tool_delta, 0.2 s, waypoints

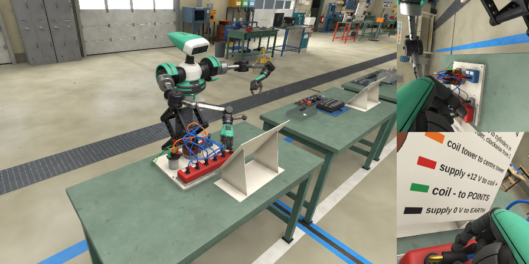R 209 799 1271, -4 99 -15, -4 -15 -99, 1, tips 13 34 123, 24 56 126, 6 44 64, -10 41 57, -21 40 52. L 441 611 1715, 6 82 -56, 99 0 10, 16, tips 15 -25 124, 15 -69 125, 6 -43 74, -10 -40 66, -21 -39 59. Base. Camera 917, 2 48 88, 100 -4 0

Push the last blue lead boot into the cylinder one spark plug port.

R503500493493480485499t506519493i495480491m500501498r499501499l500500499 L500500500500500500501t500501500i500501500m500500500r500500500l500500500 B500500500
